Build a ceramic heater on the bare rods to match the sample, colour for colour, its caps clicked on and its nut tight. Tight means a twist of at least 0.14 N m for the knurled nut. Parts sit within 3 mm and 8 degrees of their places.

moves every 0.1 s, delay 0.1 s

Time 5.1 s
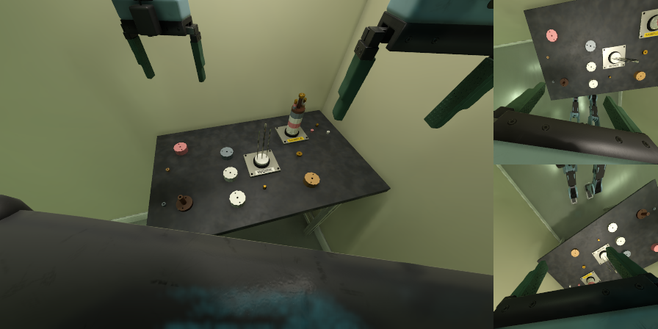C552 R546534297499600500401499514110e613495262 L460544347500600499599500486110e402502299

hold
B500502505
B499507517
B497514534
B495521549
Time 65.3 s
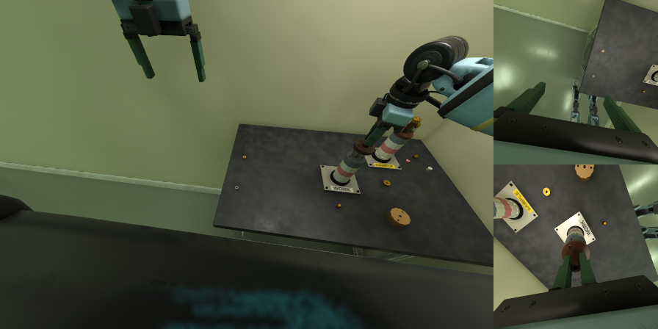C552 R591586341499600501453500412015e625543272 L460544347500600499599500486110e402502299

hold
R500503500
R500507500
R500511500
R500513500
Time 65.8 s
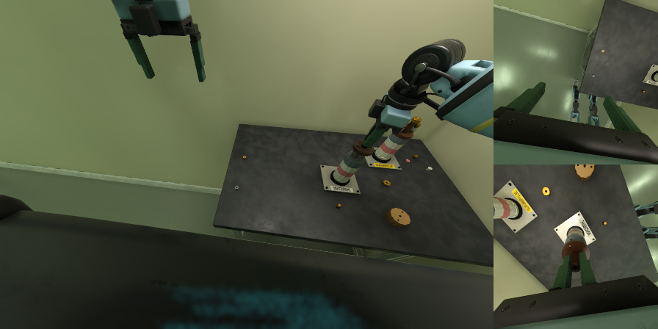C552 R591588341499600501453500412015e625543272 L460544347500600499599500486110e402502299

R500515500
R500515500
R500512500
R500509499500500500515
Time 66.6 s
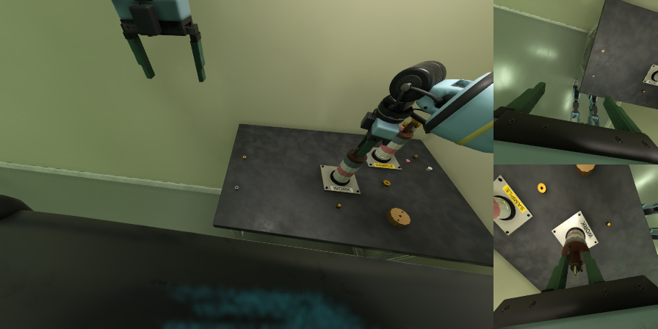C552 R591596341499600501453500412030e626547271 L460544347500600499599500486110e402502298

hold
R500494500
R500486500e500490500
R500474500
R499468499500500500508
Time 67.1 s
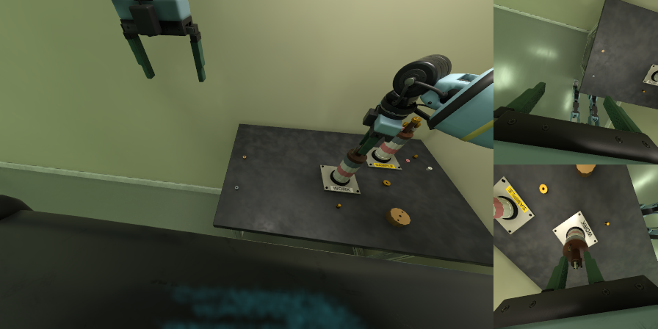C552 R591592341499600501453500412030e626546272 L460544347500600499599500486110e402502299

R493474499500499500500
R486484499500497500500
R474499498499495500500
R464510496499494500500
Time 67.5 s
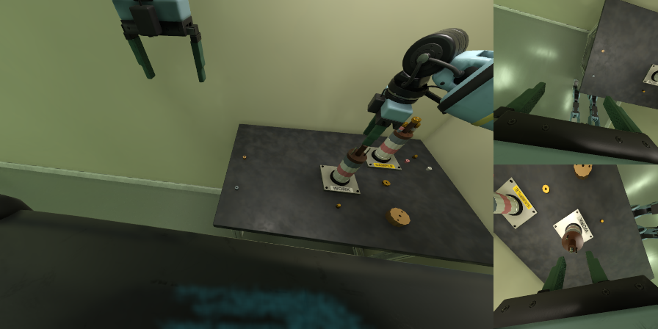C552 R585583340499600501457500410038e623541274 L460544347500600499599500486110e402502299

R454517495500492500500
R449519495500491500500
R447521495500491500500
R446521494500491500500
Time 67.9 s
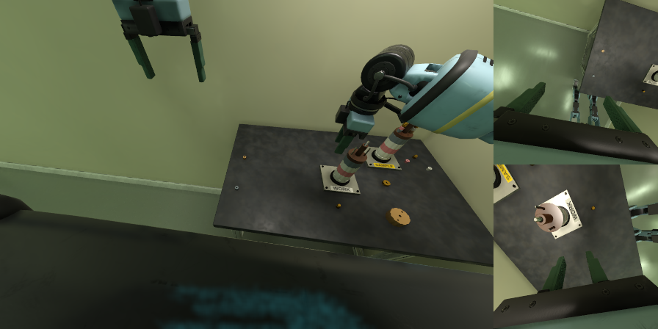C552 R566590338499600500467500406038e618544279 L460544347500600499599500486110e402502299

R447521494500491500500
R447520495500491500500
R447520495500490501500e468507520
R446520495500490501500
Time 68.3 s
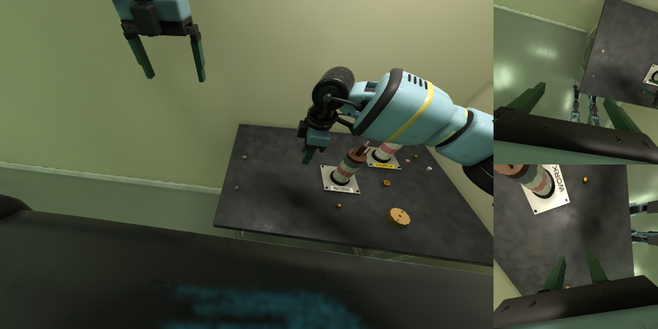C552 R543599336500600500480500402038e606549288 L460544347500600499599500486110e402502299

R447520494500491500500
R447520494500491500500
R447520495500491500500
R446520495501491501500
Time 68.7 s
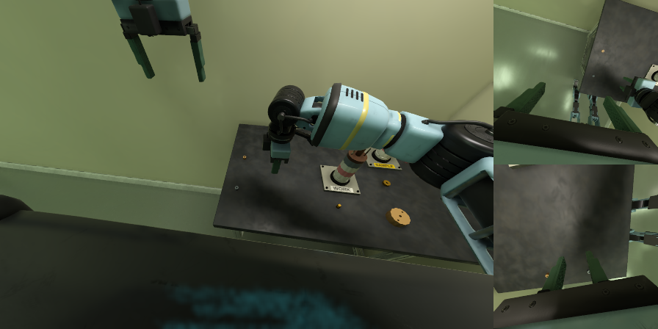C552 R516609333500600499496499400038e585554298 L460544347500600499599500486110e402502299

R447520494501491501500
R449521494500491500500
R458524496500492500500
R469527497500494500500
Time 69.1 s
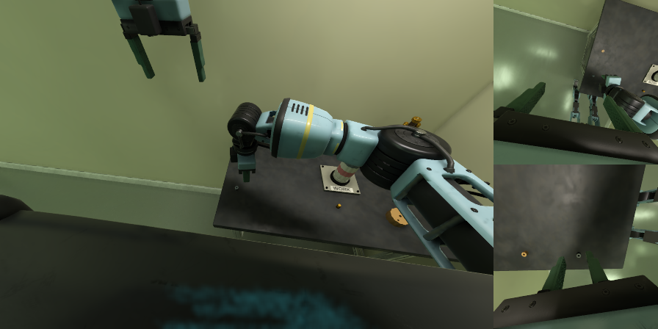C552 R495619331500600499509499400038e566559300 L460544347500600499599500486110e402502299

R483524499
R494517499501499501500
R500509500
hold
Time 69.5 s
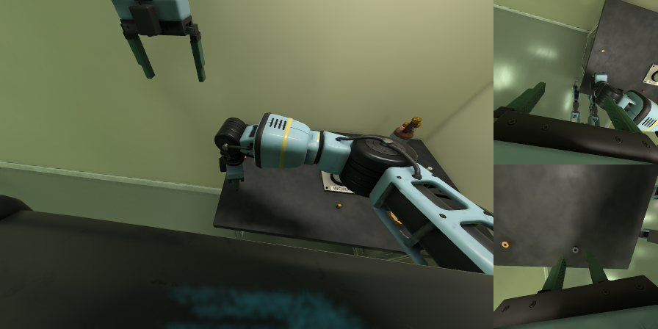C552 R490627330499600500512500401038e561563299 L460544347500600499599500486110e402502299

hold
hold
R500506500
R500513500
R500519500
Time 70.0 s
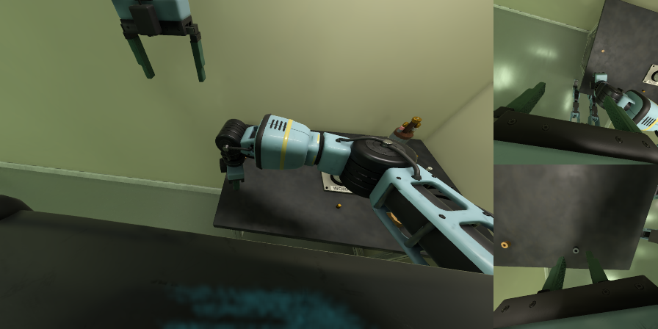C552 R490628331499600500512500401038e561564299 L460544347500600499599500486110e402502299

R500521500
R500518499
R499513500
R499507500
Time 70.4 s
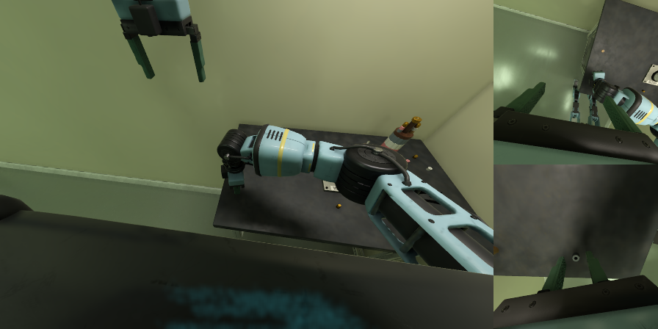C552 R490636331499600500512500401038e559568298 L460544347500600499599500486110e402502298

hold
hold
R501500500500500500462
R501501500
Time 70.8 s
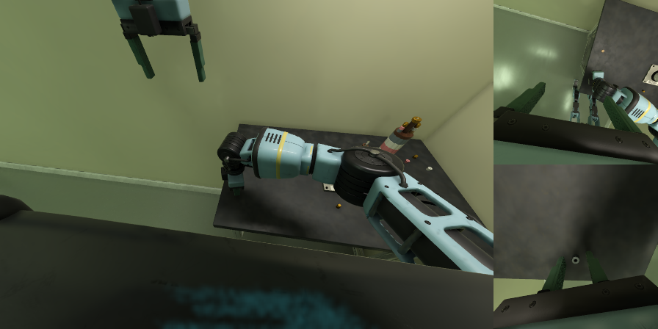C552 R490638331499600500512500401037e559569298 L460544347500600499599500486110e402502298

R500501500
hold
hold
hold
hold
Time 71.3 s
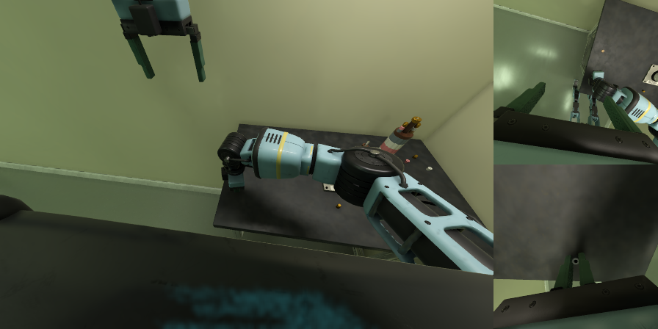C552 R490638331499600500512500401012e559569298 L460544347500600499599500486110e402502299

hold
R500493500
R503484501
R513473502500501500500
R525467503500503500500
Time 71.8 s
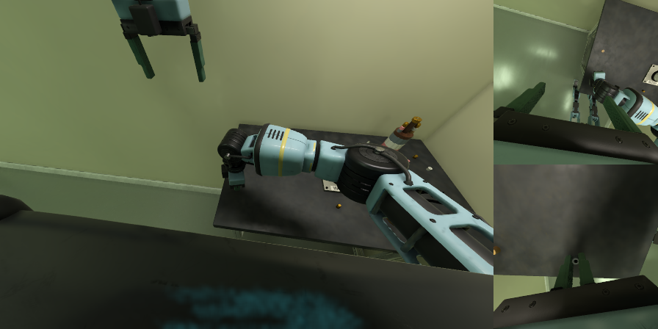C552 R493631331499600500511500401012e563565299 L460544347500600499599500486110e402502298

R539467506500504500500
R549470507499504500500
R554471507499504500500
R554471507499504499500e545480492
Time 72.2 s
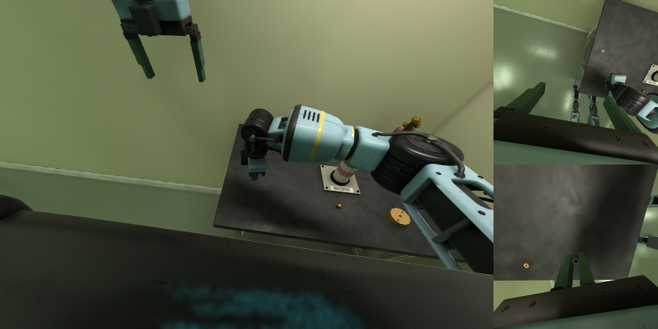C552 R512617334499600500505501400012e581558298 L460544347500600499599500486110e402502298

R554472507499504499500
R554472508500505500500
R554472508500505500500
R553472508500504500500
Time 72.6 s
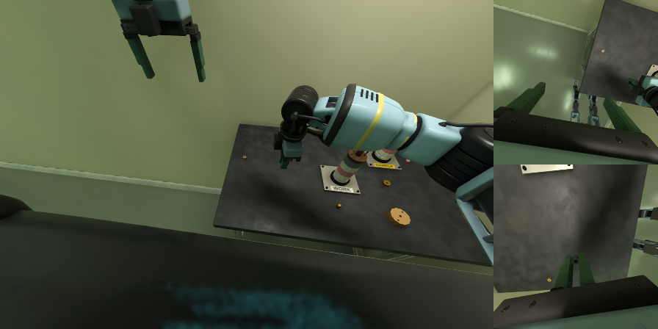C552 R536605337499600500498500400012e600551292 L460544347500600499599500486110e402502299

R553472508500504500500
R554472507499505499500
R554472508499505499500
R553472508500504500500
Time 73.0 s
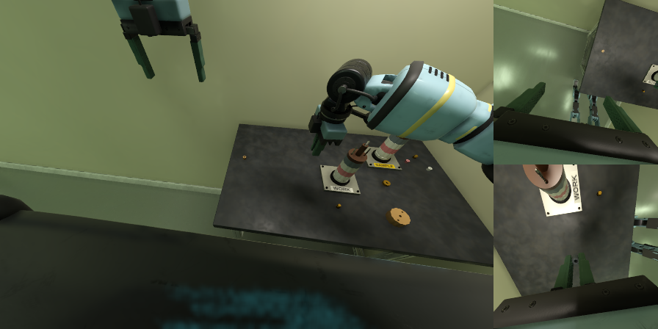C552 R559592340499600500492500400012e613545284 L460544347500600499599500486110e402502299

R549474507500504500500
R544477506500504500500
R531484504
R519490503500502499500
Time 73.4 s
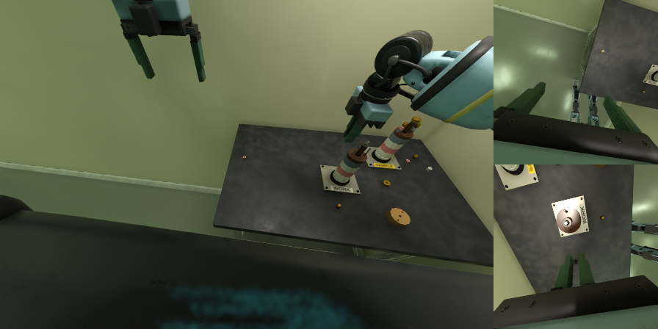C552 R578583343498600500487500401012e619541278 L460544347500600499599500486110e402502299

R508496501500501499500
R502499501
hold
R500500500
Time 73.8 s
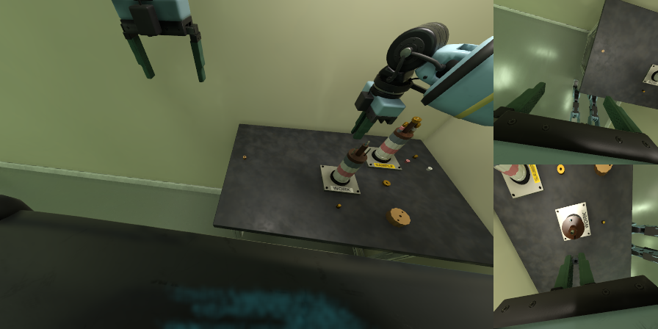C552 R580582343499600500486500401012e620540278 L460544347500600499599500486110e402502299

hold
R504500499
R509501498
R513506496
R514511496
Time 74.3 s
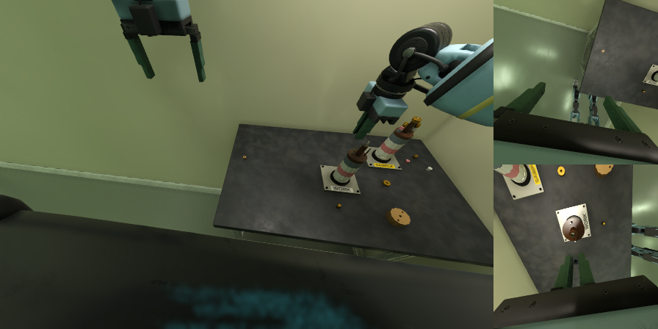C552 R583582342499600500486500401012e622541276 L460544347500600499599500486110e402502298

R510516498
R504518499
R500516500e502503498
R500511500
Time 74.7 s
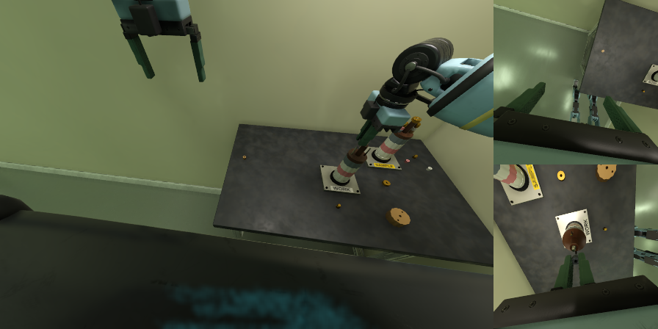C552 R586589341499600500486500401012e623543274 L460544347500600499599500486110e402502299

R500508500
R500507500
R500504500
hold
